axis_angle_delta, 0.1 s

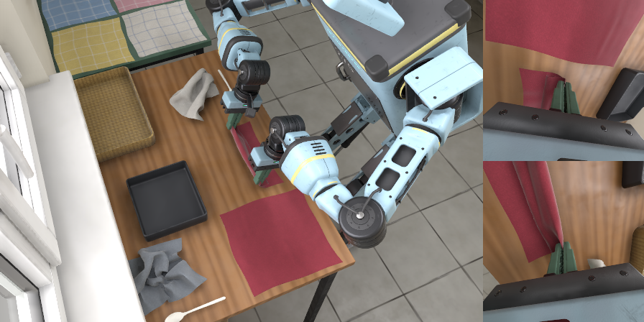R 440 -110 38, 34 0 -94, 94 -2 34, 3. L 443 103 36, 34 -1 -94, 94 -1 34, 2. Base. Camera 770 722 1148, -23 -52 -83, -92 40 0

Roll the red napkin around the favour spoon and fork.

right position: -0.4 0.0 0.4; rotation: -0.03 -1.00 0.01 8.6; gripper: 0.3
left position: -0.3 0.1 0.5; rotation: -0.01 -1.00 0.00 9.2; gripper: 0.5
